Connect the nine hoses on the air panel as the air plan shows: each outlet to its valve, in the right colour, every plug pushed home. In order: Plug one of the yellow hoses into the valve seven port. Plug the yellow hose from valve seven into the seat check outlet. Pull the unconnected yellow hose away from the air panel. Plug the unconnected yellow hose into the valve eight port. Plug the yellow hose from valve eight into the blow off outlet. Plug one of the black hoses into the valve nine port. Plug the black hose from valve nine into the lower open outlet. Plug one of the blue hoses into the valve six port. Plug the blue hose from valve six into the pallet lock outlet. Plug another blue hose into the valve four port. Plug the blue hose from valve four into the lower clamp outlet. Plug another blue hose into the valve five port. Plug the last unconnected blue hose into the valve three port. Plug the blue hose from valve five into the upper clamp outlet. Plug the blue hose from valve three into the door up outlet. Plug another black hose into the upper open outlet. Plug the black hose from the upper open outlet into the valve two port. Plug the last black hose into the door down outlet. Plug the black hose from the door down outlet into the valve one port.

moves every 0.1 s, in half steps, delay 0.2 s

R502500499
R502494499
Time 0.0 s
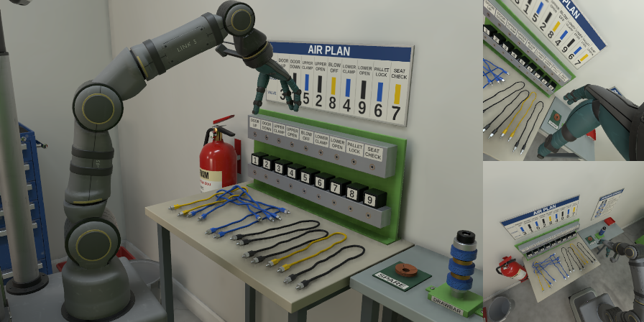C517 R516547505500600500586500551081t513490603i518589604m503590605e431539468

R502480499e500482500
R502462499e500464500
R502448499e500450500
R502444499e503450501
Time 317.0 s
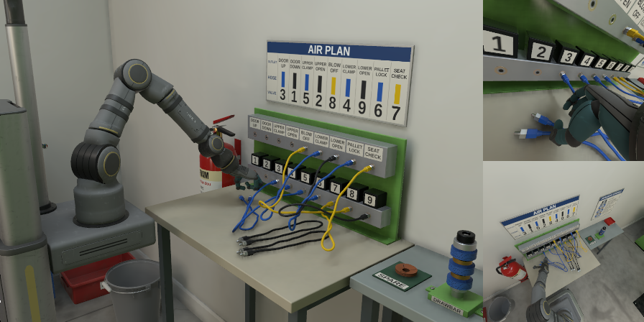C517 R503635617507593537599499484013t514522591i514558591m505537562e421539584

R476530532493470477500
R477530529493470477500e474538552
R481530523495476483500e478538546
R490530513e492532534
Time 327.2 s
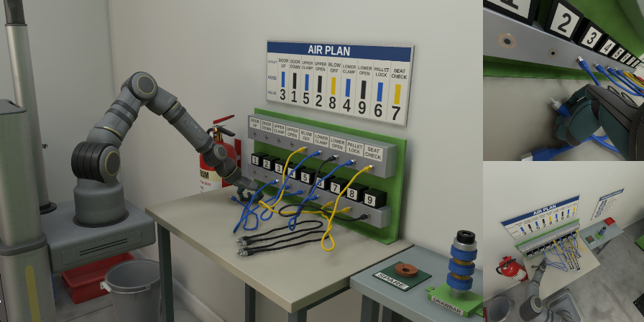C517 R505647621506596527598500479006t515527590i515554592m506537559e422549596

Ri500500499m500500501
R501500502i500498500
R502498504t499502499i500497499m500500499
R502496506t500508498i501494498m500500497
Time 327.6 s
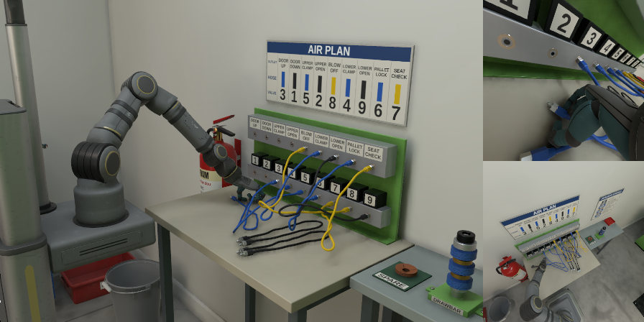C517 R505647621506596527598500479016t515519591i514559591m505536563e422549595

Rt501513496i502490496
Rt500500501i500502501m500500501
Ri499505502m500500502
Rt499493502i498506502
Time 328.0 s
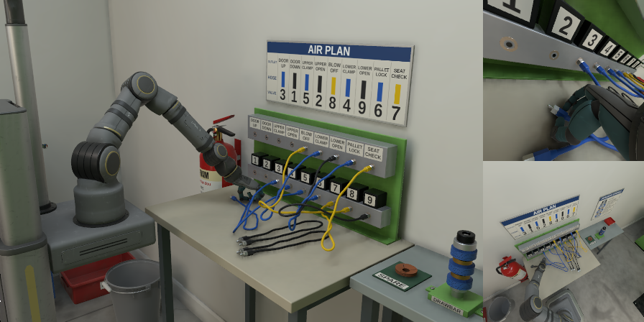C517 R505647622506596527598500479004t515527588i515551589m505536560e422549596

Rt500497501
Rt500499500i500501500
Rt501505500i501495500
hold
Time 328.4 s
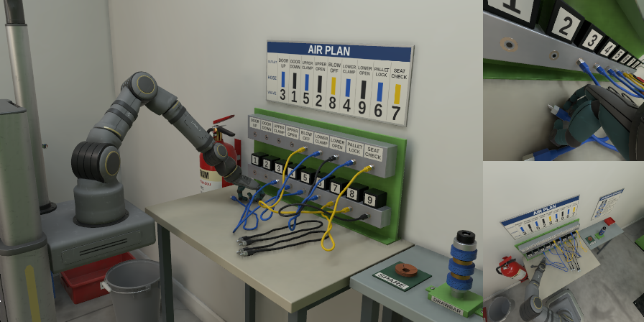C517 R505647622506596527598500479013t514521591i514558591m505536562e422549596

Rt500504500
Rt500502500i500495500
Ri500495500
Rt500502500i500497500
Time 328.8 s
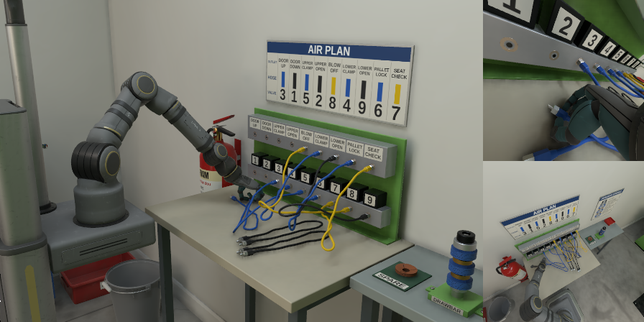C517 R505647622506596527598500479006t515526591i515553591m505536562e422549596

Rt501507496i502492496m500500499
Rt502517490i504484489m500500497
Rt503523484i505479483
Rt503521486i505480485m500500497
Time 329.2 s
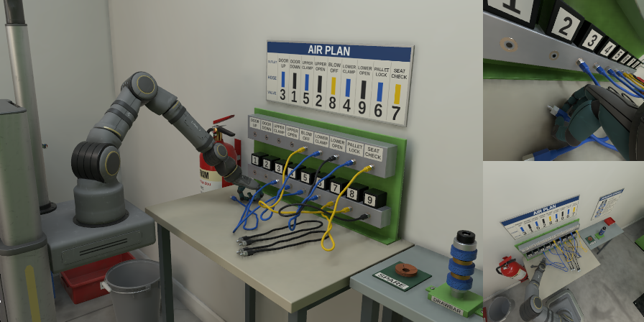C517 R505647622506596527598500479003t515528590i516549591m505536562e422549596

Rt503524484i505478483m500500497
hold
Rt503523484m500500497
hold
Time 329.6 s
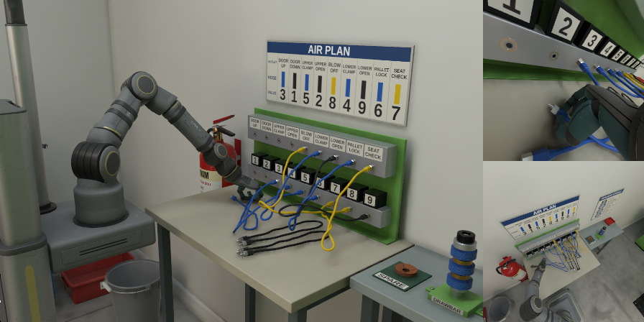C517 R505647622506596527598500479001t515529590i515549591m505537558e422549596

hold
Rt501513493i502487492
Rt500499500i500499500m500500501
Ri499501500
Rt500498500i498502500
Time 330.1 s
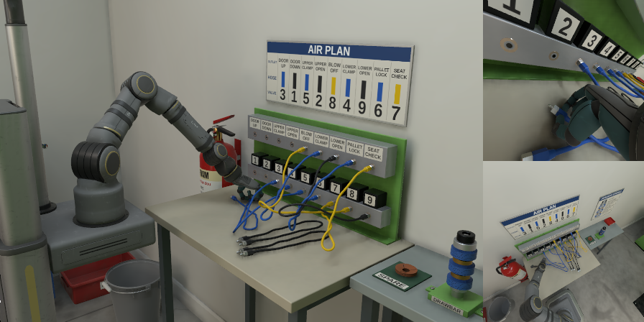C517 R505647622506596527598500479001t516529590i516549592m505537555e422549596

Rt500498500i499502500
Rt500498500i499503500
Rt500497500i500503500
hold
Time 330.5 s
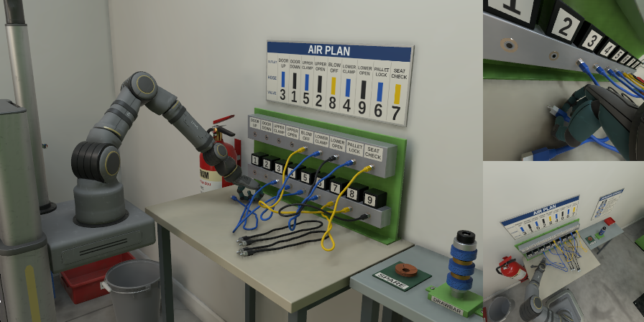C517 R505647622506596527598500479005t515527590i515551592m505537556e422549596

Rt500499500i500501500m500500501
R501502497m500500504
Rm500500505
hold
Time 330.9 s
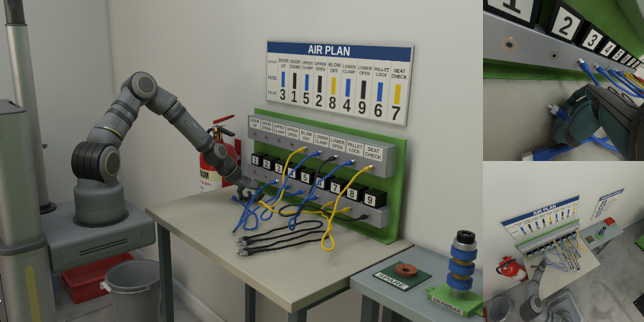C517 R505647622506596527598500479009t515524590i515554592m505537557e422549596

R500502500m500500502
Rm500500501
Rm500500501
hold
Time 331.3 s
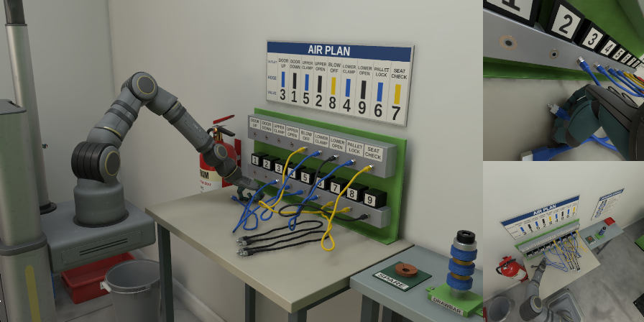C517 R505647621506596527598500479008t515524590i515554592m505536561e422549596

hold
Rt499505500i500495500
hold
Ri501495500
Rt501502499i501496498
Rt502512493i503487492m500500498
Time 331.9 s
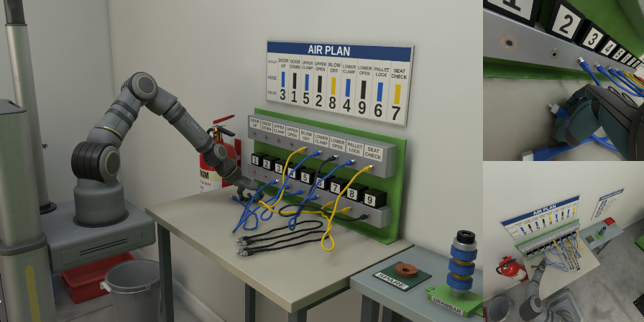C517 R505647622506596527598500479004t515527590i515551592m505536562e422549596

Rt503521486i504480485m500500497
Rt503521486
Rt502518490i503485491m500500498
Rt501515493i502488494m500500498
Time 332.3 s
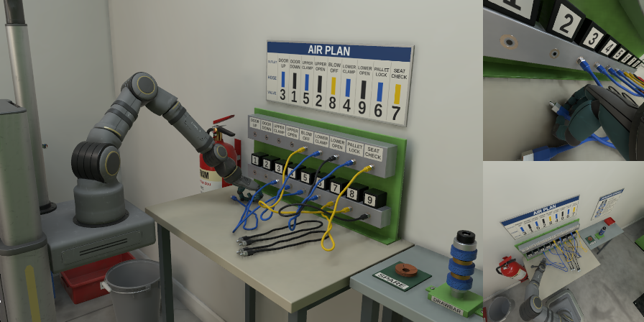C517 R505648621506596527598500479000t515529589i516547590m505536560e422549596

Rm500500498
Rt502516491i503485491m500500498
Rt502515491i503486490m500501498
Rt502515491i503486490
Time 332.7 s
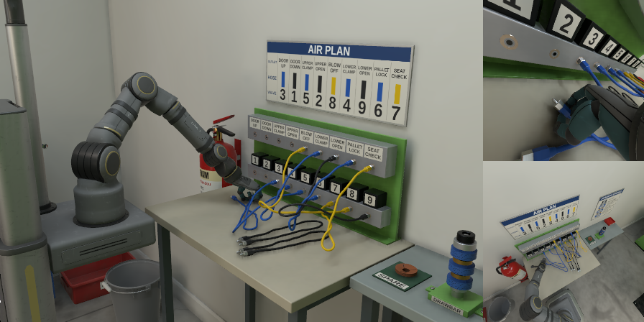C517 R505648622506596527598500479000t515534588i516544590m505537555e422549596

hold
Rt502516490i503485489
hold
R501498497t501511493i502490492m500499501
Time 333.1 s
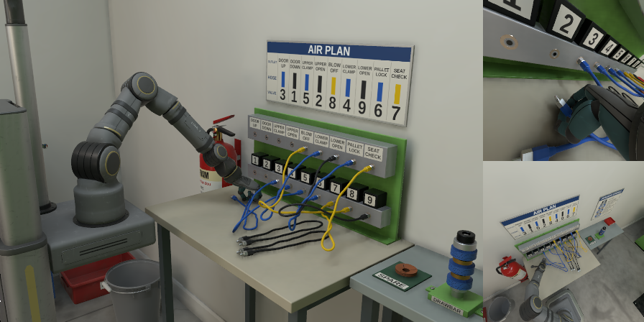C517 R505648622506596527598500479000t515535589i516543590m505538553e422549596

R501496497t500500499i500502498m500499503
Rt499489502i498513501m500497507
Rt499486503i498514501m500499506
Rt499486503i498512501m500500505
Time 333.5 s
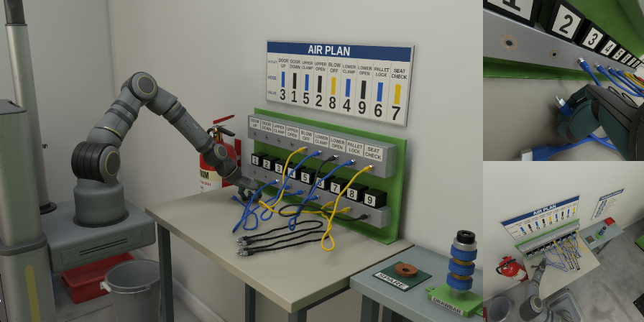C517 R505647621506596527598500479000t515535589i516543591m505538553e422549596

Rt500494500i499506500m500501506
Rt500498499i500502500m500500504
Rm500500502
R502502499501500487500i500499500
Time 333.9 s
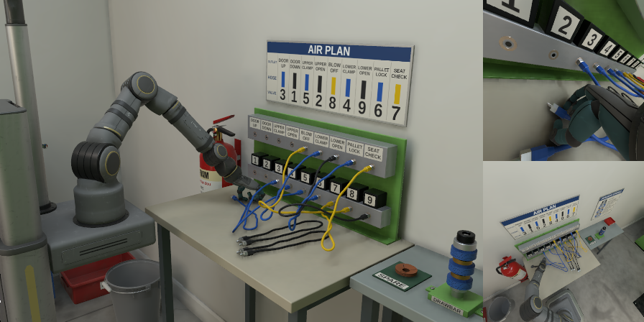C517 R505647621506596527598500479014t514521591i514558592m505537561e422549596

R506502500502498473500
R505498502501498471500
hold
hold
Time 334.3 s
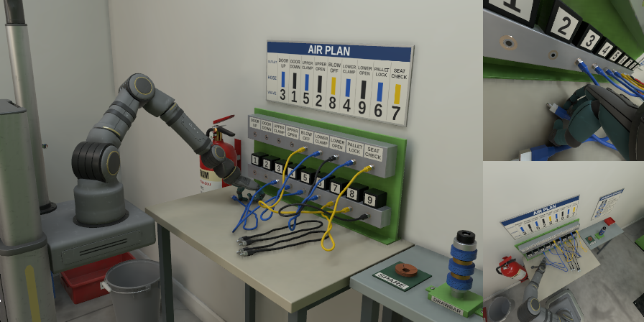C517 R506647621512595527598494479014t515521590i514558592m505537563e418552600

hold
Rt499501501i500498500
Rt500505501i501495500
Ri501495500
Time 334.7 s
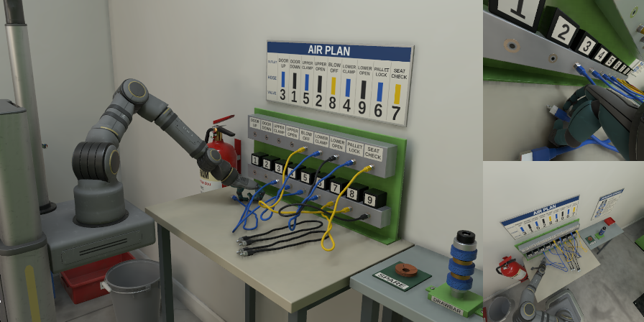C517 R506647621519594527597486480013t515521590i514558592m505537563e414555604

Ri500495500
Rt500502500i500495500
Ri501495500
Rt499499500i500499500
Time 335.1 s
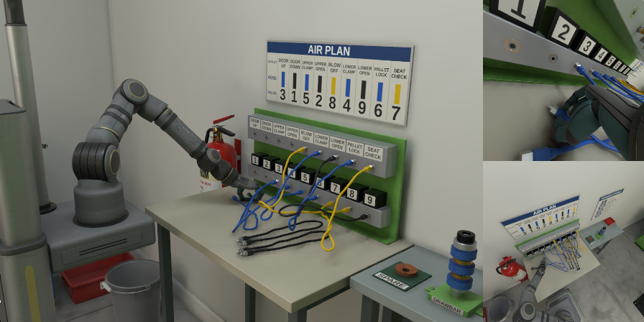C517 R506647622519594527597486480006t515525591i515552592m505537563e413555604

Rt500506497i501493496m500500499
Rt501516492i503484489m500500497
Rt503523485i505478482
Rt503519489i504482487m500500497
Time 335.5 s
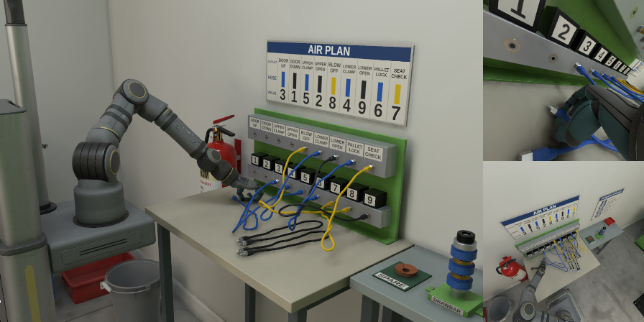C517 R506647622519594527597486480004t515526590i515549592m505537562e413556604

Rt503517491i503483489m500500497
Rt502513494i502487493
Rt502510495i502489494m500500497
hold
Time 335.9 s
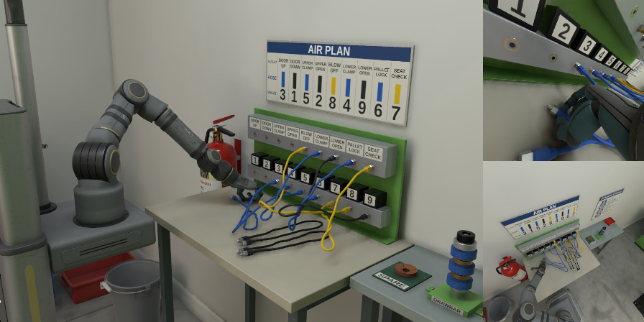C517 R506647622519594527597486480001t515529589i516548591m505537559e413556604

hold
Rm500500498
R502498499
R502494499
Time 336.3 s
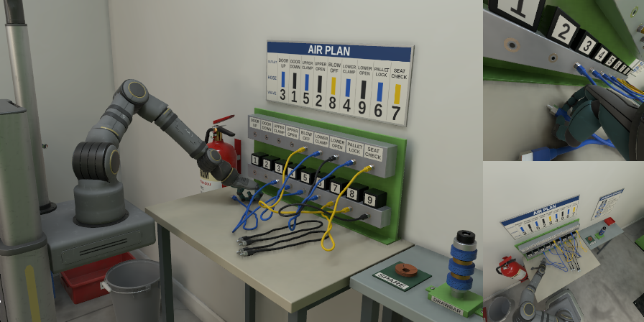C517 R506647622519594527597486480002t515528589i515548591m506537556e413556604

R502488499m500501498
R500480500
R497472499
R490460498500504500500
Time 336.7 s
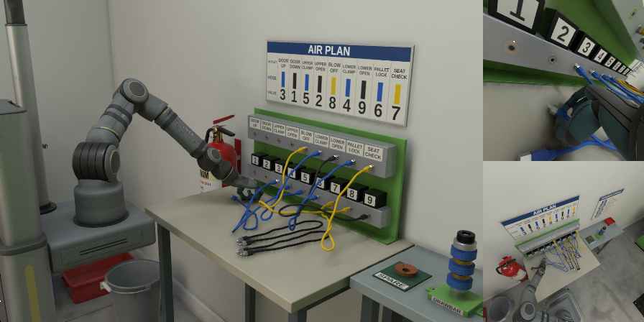C517 R507646622519594527597486480002t515528589i515548592m506537553e413555603

R481444497501510502500
R474422494502518504500
R473406487502524506500t501511495i502488492
R479398481505530507500t502514493i503485490e457448453
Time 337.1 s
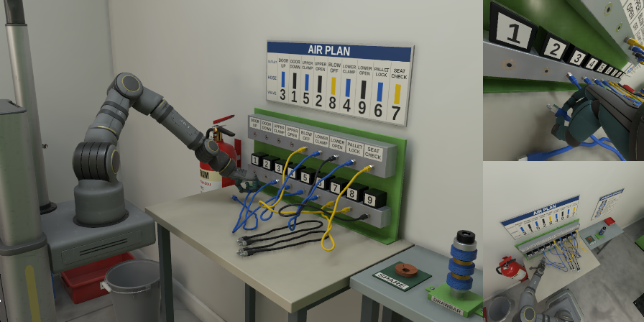C517 R504638621520594527596487476002t515528589i515548592m506538553e410550601

R488396477505534507500t502517491i503483488e467454451
R500396474507538506500t503519490i503481486e476464458
R511398476507540506500t503521487i504480484
R526404478509540505500t504523485i505478482
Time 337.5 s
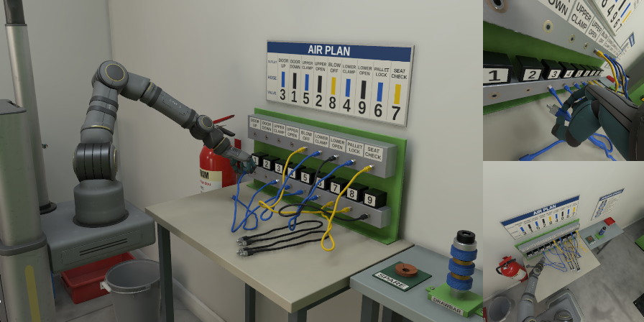C517 R501619618521594526590491458002t515528589i516548591m506538553e402541593

R541414483509542505500
R556430489508544503500t504522486i505479483
R566448496506542504500t503519489i504482487
R564470503503534503500t502515492i503485490m500501499
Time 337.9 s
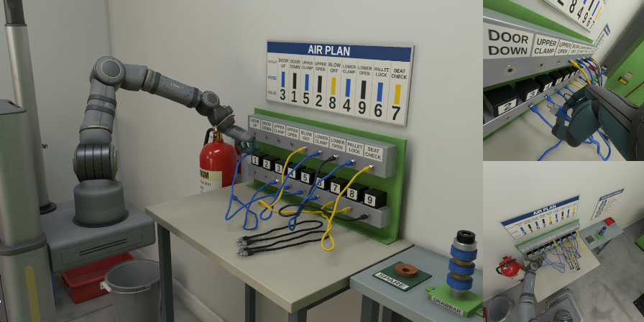C517 R506603614525593526577497436002t515528589i516548591m506538553e402538589

R558488508501524502500t503518490i504483488
R545500514500514500500t503520488i504481485
R532504515t504522486i505479483m500499501
R518502512t504523485i506478482
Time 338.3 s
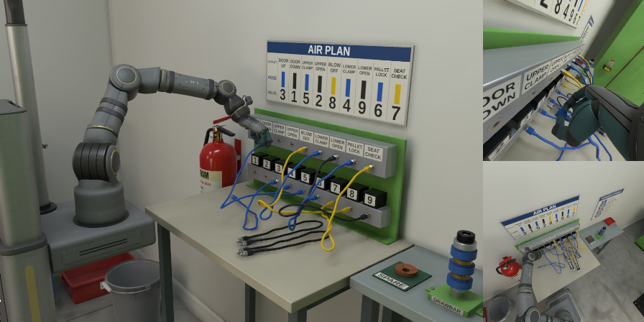C517 R517597615528593522562499422002t515528590i515548591m506539552e412544594

hold
Rt503519489i504482487m500500499
Rt502515492i503485490m500501498
Rt502511495i503489493
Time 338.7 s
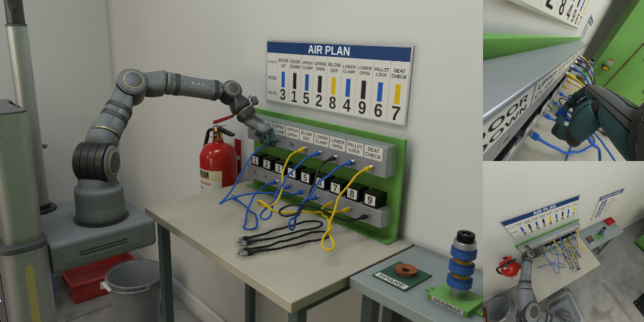C517 R520598617529593521561499421002t515528590i515548591m506538553e416547597

Rt502510495i502489493m500501500
Rm500500501
R501500497501500502500
hold
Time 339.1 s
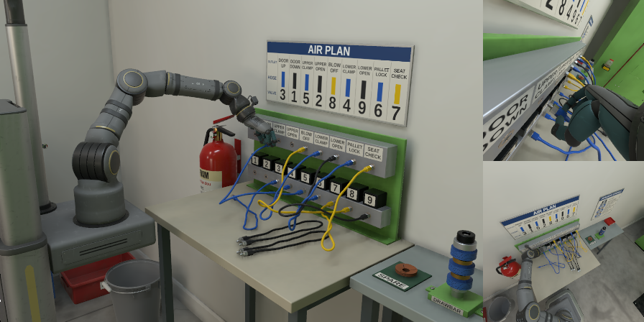C517 R520598617529593522561499421003t516528590i516548591m506539551e416547597

hold
hold
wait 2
R503502503503508497500
R506506504504514494500
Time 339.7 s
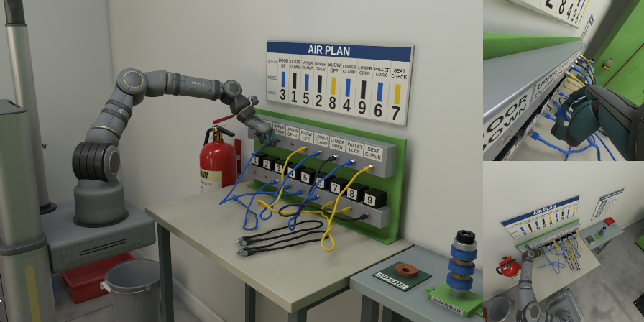C517 R520598617528593522561500421003t516528590i517548591m506538552e416547596

R509508507505520491500
R509508507505520491500
R509506505504514494500
R508502503
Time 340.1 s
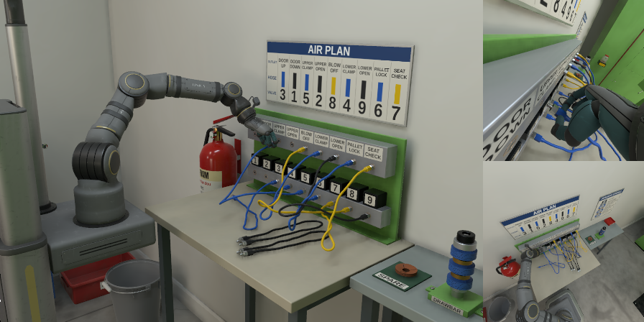C517 R521599618534592521554500416003t516528590i517548591m506538552e417549598

R508500503
R508500503
R508500503
R505498502501500497500
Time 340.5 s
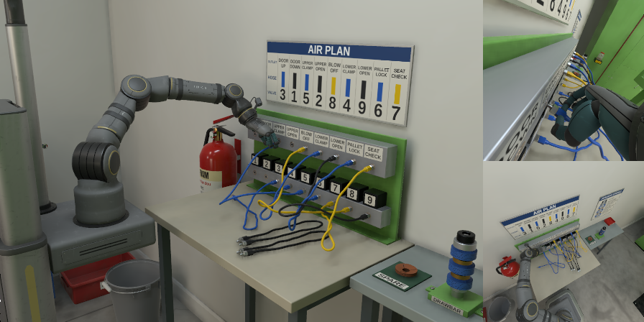C517 R522599619536591521550500413003t516528590i517548591m506538552e418552600

R503496501504500494500t503513494i502486491
R503494501505500491500t503516492i502484489
R503492501506500493500t504518490i504482487
R503490501t504521488i505481485
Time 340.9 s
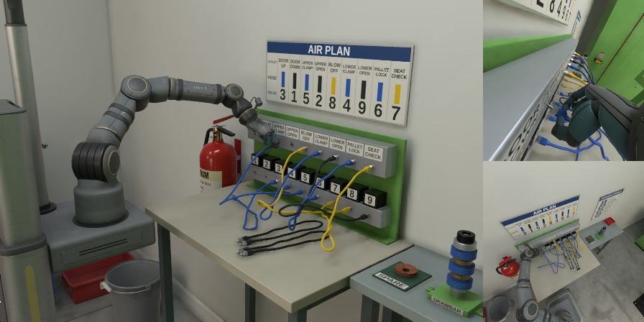C517 R523599619538590522550500413003t515528590i516548591m506538552e418552600

R503490501t504523486i505479483
R503490501t504524485i505479482
Ri506478482
hold
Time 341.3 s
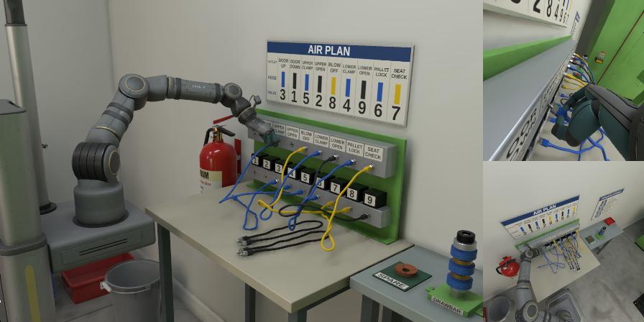C517 R523598619541588524550501413002t515528590i515548591m506538552e416551600

hold
hold
R498500496
R495500493
R492500490t504522486i505479483
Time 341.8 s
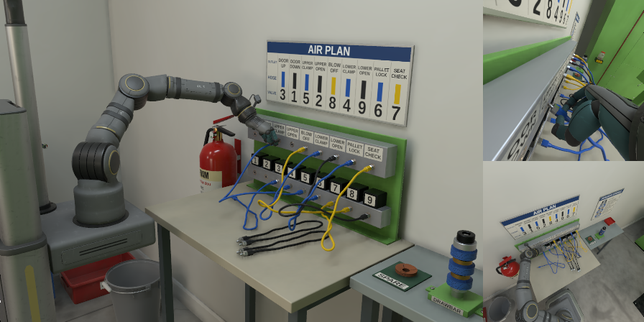C517 R523597619541588524550501413002t515528590i515548591m506538552e416551600

R489498489t503518489i504482487
Rt502514492i503486490m500500499
Rt502510495i502489493
R501500497498500501500
